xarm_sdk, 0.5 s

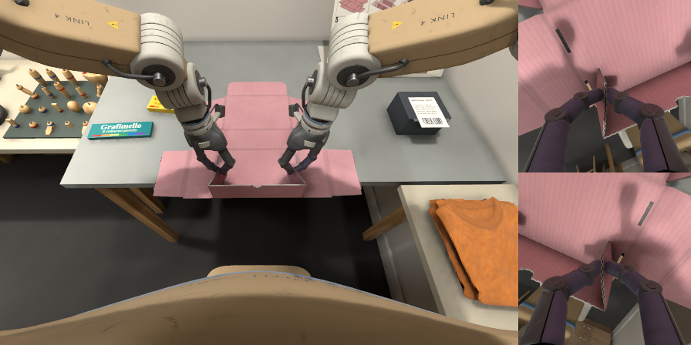R 383 -86 63, -11 16 -98, 33 -92 -18, 0, tips 0 -8 146, 0 6 146. L 382 96 63, -11 -16 -98, -32 -93 18, 0, tips 0 6 146, 0 -8 145. Base. Head 0 60. Camera 89 0 561, 50 0 -87, 0 -100 0
right.set_servo_cartesian([383.4, -86.4, 63.5, -169.4, 2.9, 20.5])
right.set_gripper_position(0)
right.move_thumb(0.0, -8.2, 145.7)
right.move_index(0.0, 6.1, 145.5)
left.set_servo_cartesian([382.0, 95.7, 63.1, 169.4, 3.0, -19.8])
left.set_gripper_position(0)
left.move_thumb(0.0, 6.1, 146.1)
left.move_index(0.0, -8.1, 145.4)
base.move(0.0, 0.0, 0.0)
head.move(0.0, 59.9)

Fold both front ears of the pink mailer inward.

right.set_servo_cartesian([389.4, -118.9, 63.0, -175.1, 3.3, -8.4])
right.move_thumb(0.0, 4.5, 139.1)
right.move_index(0.0, -10.1, 137.5)
left.set_servo_cartesian([387.3, 127.9, 63.1, 175.2, 3.0, 9.0])
left.move_thumb(0.0, -7.2, 139.5)
left.move_index(0.0, 8.0, 138.3)
base.move(0.0, -0.2, 0.0)
head.move(0.0, 59.8)
